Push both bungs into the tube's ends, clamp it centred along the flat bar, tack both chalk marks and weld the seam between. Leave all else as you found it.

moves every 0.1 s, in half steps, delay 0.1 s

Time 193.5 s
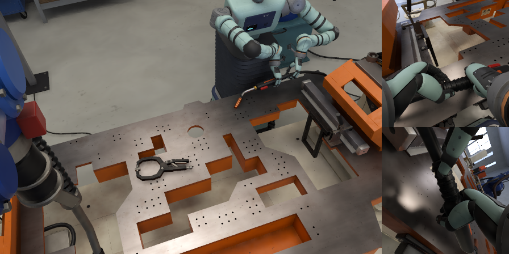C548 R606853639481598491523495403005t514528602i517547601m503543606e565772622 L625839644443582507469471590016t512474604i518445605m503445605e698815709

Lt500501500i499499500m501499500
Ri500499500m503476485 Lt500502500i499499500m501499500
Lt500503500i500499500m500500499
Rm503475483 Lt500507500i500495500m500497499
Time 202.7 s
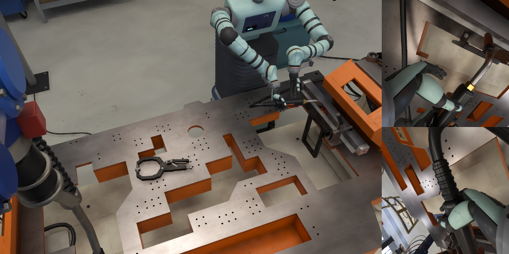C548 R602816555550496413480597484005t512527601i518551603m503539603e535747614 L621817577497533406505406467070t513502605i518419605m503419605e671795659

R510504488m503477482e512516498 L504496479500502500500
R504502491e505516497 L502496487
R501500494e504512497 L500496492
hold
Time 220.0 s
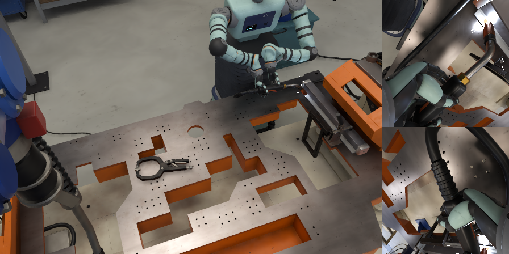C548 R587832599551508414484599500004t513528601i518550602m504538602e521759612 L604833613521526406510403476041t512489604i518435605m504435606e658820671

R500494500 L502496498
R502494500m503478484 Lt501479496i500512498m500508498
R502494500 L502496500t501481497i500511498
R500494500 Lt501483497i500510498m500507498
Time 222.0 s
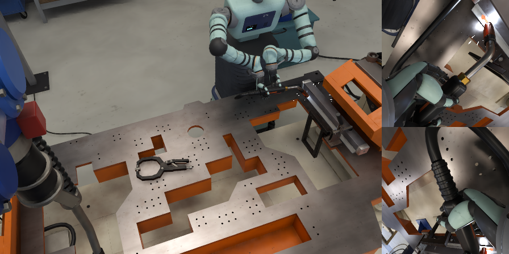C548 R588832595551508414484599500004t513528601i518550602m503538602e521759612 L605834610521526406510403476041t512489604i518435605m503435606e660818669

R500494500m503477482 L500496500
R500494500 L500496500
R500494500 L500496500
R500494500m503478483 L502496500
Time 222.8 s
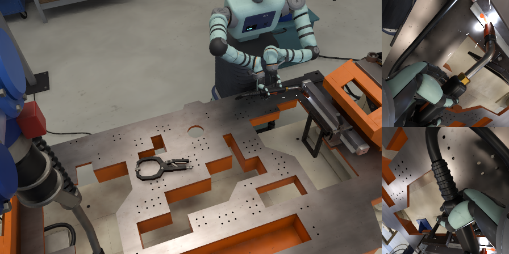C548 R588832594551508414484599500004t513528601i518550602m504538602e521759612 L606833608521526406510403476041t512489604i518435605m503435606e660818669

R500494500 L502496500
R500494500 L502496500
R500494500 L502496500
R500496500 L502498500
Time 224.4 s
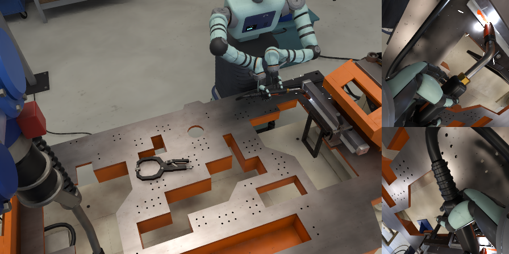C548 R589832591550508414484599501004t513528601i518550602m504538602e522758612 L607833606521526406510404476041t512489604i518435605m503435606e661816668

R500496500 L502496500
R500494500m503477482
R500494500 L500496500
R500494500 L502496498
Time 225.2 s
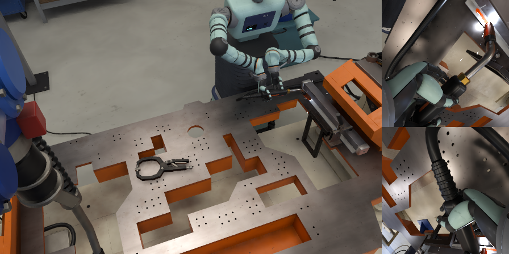C548 R590832590550509414484599501004t513528601i518550602m504538602e522758612 L607834604521526406510404476041t512489604i518435605m503435606e661815667

L502496500
R500494500 L502496500
R500494500 L500496500498502500500
R500496500 L500496500
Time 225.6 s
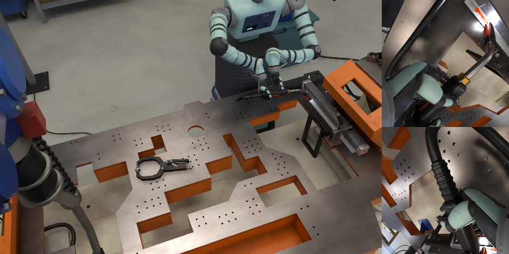C548 R590832589549509414484599501004t513528601i518550602m504538603e522758612 L607833603520525405510403476041t512489604i518435605m503435606e662815667

R500496500 L502496500
R500494500 L502496500500500500500
R500494500 L500496500
R500494500 L500496500
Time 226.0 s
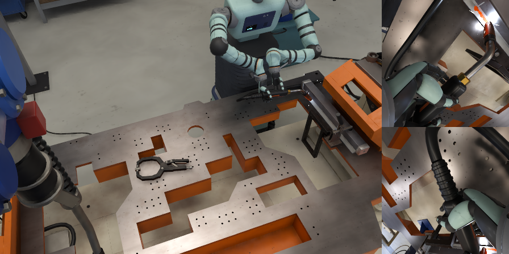C548 R590832588549509413484599501004t513528601i518550602m504538603e522758612 L608834603520526405510403476041t512489604i518435605m503435606e662815667

R500494500 L502496500
R500494500 L502496500
L502496500
R500494500 L502496500
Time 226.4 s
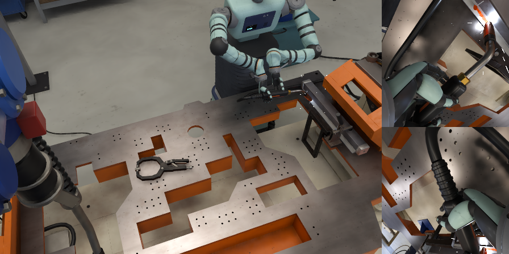C548 R590832588549508413484599501004t513528601i518550602m504538603e522758612 L608833602520526405510403476041t512489604i518435605m503435606e662814667

R502494500 L502496498
R502496500502498502500 L502496498
R500496500t501525489m503478483
R498494502500498500500m503477482
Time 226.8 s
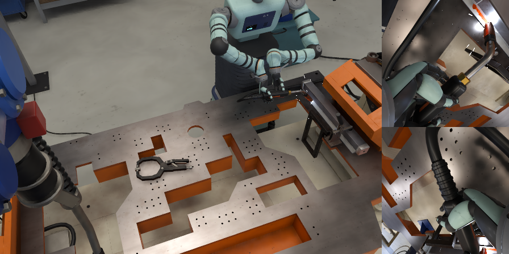C548 R591832587549509413484599501004t513528601i518550602m504538603e523758612 L608833601520526405510403476041t512489604i518435605m503435606e662814667

hold
hold
R500494500 L500496500
R500494498 L502496498
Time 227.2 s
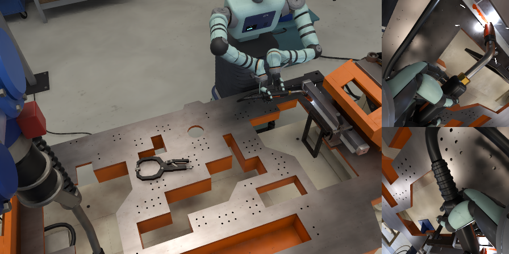C548 R591832587549508413484599501003t513528601i518550602m504538602e523758612 L608833601520526405510403476041t512489604i518435605m503435606e662814667

R500494498t501525490m503478484 L502494498
R500492500 L502494500500502500500
R500492500m503477483 L500494500t502486498
L500494500
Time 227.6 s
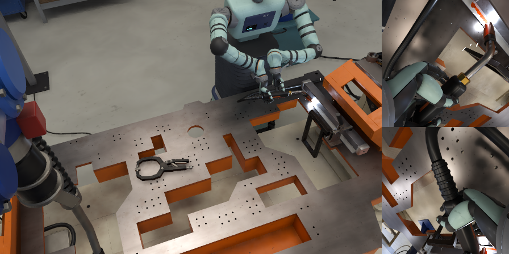C548 R591832586549508413484599501004t513528601i518550602m504538603e523758612 L608833600519526405510403476041t512489604i518435605m503435606e663813666

R500494500 L502496500
R500494500 L502496500
R500494500 L502496498
R500494500
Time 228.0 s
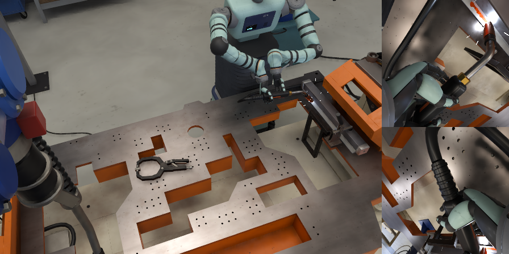C548 R591832585549508413484599501004t513528601i518550602m504538603e523758612 L609833599519526405510403476041t512489604i518435605m503435606e663813666

R500494500 L500496500
R500494500 L502496500
R500494500 L502496500t502485498i499509498
R500494500 L502496500
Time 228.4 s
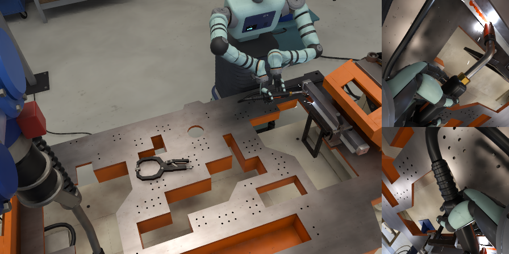C548 R591832585549508413484599501004t513528601i518550602m504538603e523757612 L609833599519526405510403476041t513489604i518435605m503435606e663813666

R500494500502498502500 L502496500
L500496500t502484498m501507498
R500494500 L500496500t502483498i500510499
R500496500500498500500 L502496500
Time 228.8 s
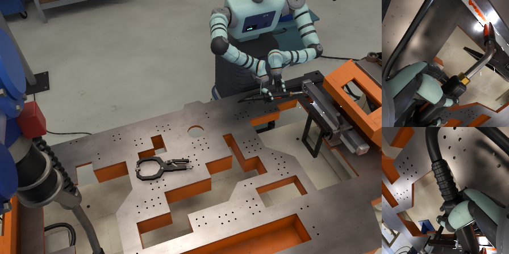C548 R592832584548509413484599501004t513528601i518550602m504538603e523757612 L609833598519526405510403476041t513489604i517435605m504435606e663812666

R500496500 L502496500t502482497
R500494500 L500496500i500511498m500507498
R500494500m503477481 L500496500
R500494500 L502496500t501483497i500510498
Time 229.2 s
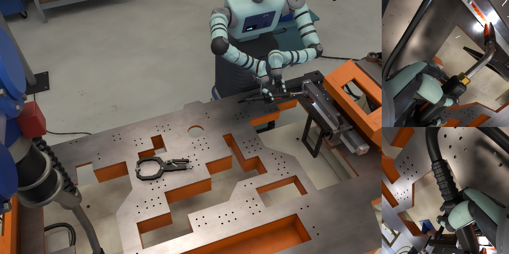C548 R592832583548509413484599501004t513528601i518550602m504538602e523757612 L609833597519526405510403476041t513489605i518435605m504435606e663812665

R500494500m503477483 L502496500
R500494500m503479485 L502496500
L500496500500502500500
R500496500m503477482 L500496500
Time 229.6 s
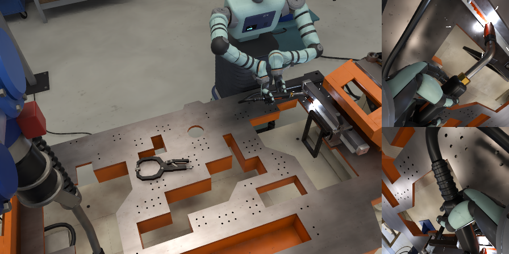C548 R592832583548509413484599501004t513528601i518550602m503538602e523757612 L610833597518526405510403476041t512489604i518435605m504435605e663812665

R500496498 L502496500t502482497i499511498
L502496500
R500494500 L500496500
R500494500 L500496500
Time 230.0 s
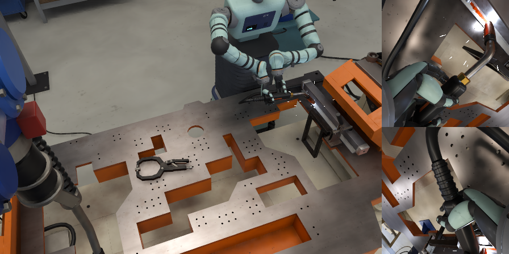C548 R592832582548509413484599501004t513528601i518550602m504538602e524757612 L610833596518526405509403476041t512489604i517435605m504435605e663811665

R500494500500498500500 L500496500
R500494500m503478484 L502496500
R500494500 L502496500
R500494500 L500496500
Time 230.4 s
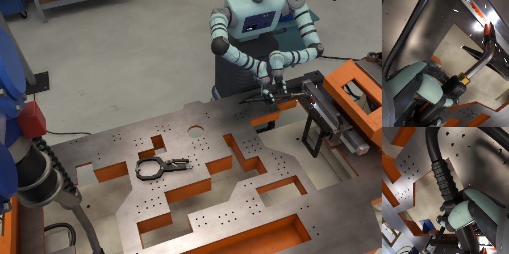C548 R592832581548509413484599501004t513528601i518550602m504538602e524757612 L610833595518526405509403476041t512489604i517435605m504435605e663811665

R500494500 L500496500
Rm503477482 L500496500
R500494500 L502496500
R500494500m503478483 L502496500
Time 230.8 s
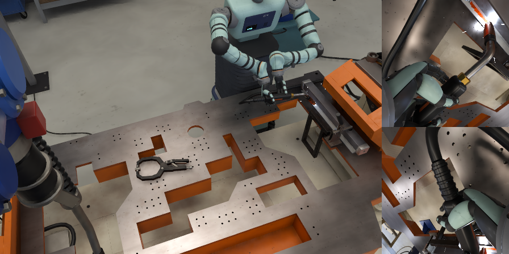C548 R593832581548509413484599501004t513528601i518550602m504538602e524757612 L610833595518526405509403476041t512489604i517435605m504435605e663811665

R500494500 L500496500
R500494500 L500496500
R500496500 L500496498
R500496498 L502496498
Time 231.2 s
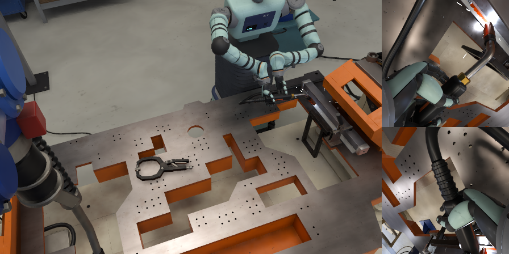C548 R593832580548508413484599501004t513528601i518550602m504538602e524757612 L611833594518526405509403476041t513489604i517435605m504435605e663811665

R500494500502500500500
R500494500 L502496500
hold
R500494500 L500496500500502500500
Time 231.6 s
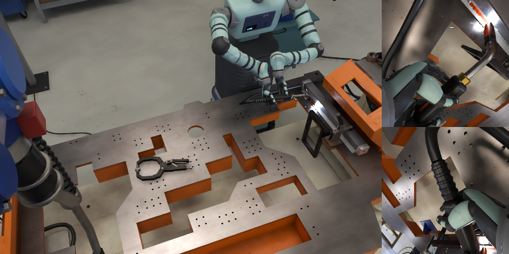C548 R593832579547509412484599501004t513528601i518550602m504538602e524757612 L611833593518526405509403476041t512489604i517435605m504435605e664810664

L500496500
R500494500 L500496500
R500494500 L500496500
R500494500 L500496500
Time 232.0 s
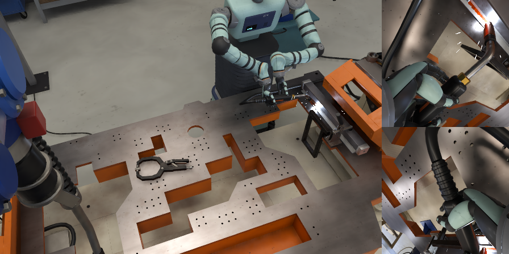C548 R593832579547509412484599501004t513528601i518550602m504538602e525757612 L611833593517526405509403476041t513489604i517435605m504435605e664810664

R500494500 L500496500
R500494500 L502496500
R500494498 L502496500
R502496498 L502496498
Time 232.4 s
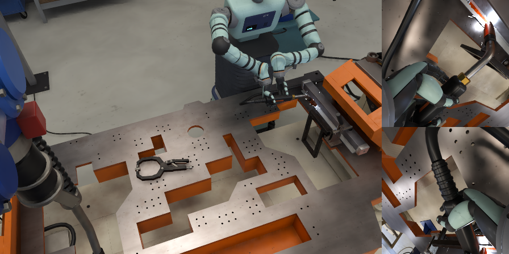C548 R594832578547509412484599501003t513528601i518550602m504538602e525757612 L611833592517526405509403476041t512489604i517435605m504435605e664810664

R500496500
hold
hold
R500494500 L500496500
